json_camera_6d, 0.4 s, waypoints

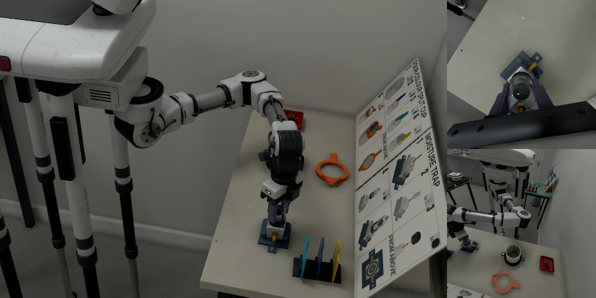R 143 167 1392, -5 80 60, 70 -40 59, 41. Base. Camera 1037, 4 -80 -59
{"arm": {"position": [0.143, 0.167, 1.392], "rotation": [-0.711, -0.446, 0.544, 0.702, -0.399, 0.590], "gripper": 0.041}, "base": [0.000, 0.000, 0.000]}

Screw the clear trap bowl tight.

{"arm": {"position": [0.143, 0.169, 1.393], "rotation": [-0.995, -0.087, 0.042, 0.086, -0.598, 0.797], "gripper": 0.055}, "base": [0.000, 0.000, 0.000]}
